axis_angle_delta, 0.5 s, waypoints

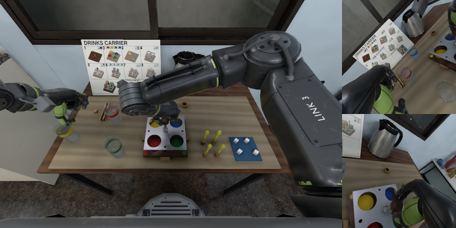R 409 26 156, 0 0 -100, 68 -73 0, 26, tips 15 25 124, 24 66 125, 7 66 125, -10 43 56, -22 42 51. L 385 317 215, 0 0 -100, -97 25 0, 27, tips 16 -18 107, 16 -76 108, 6 -43 74, -10 -40 66, -22 -39 59. Base. Head 0 52. Camera 98 4 586, 62 0 -78, 0 -100 0

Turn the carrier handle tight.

right position: 0.0 -0.1 0.0; rotation: 0.36 0.06 -0.93 0.2; gripper: 3.3; thumb: 0.0 -0.3 0.0; index: 0.0 0.5 0.0; middle: 0.0 0.4 0.0; ring: 0.0 0.0 0.1; little: 0.1 0.0 0.0
left position: 0.0 -0.1 0.1; rotation: 0.24 -0.97 0.04 0.1; gripper: 2.7; thumb: 0.0 0.0 0.0; index: 0.0 -0.1 0.0; middle: 0.0 -0.1 -0.1; ring: 0.0 0.0 0.0; little: 0.1 0.0 -0.1
base: 0.0 0.0 0.0
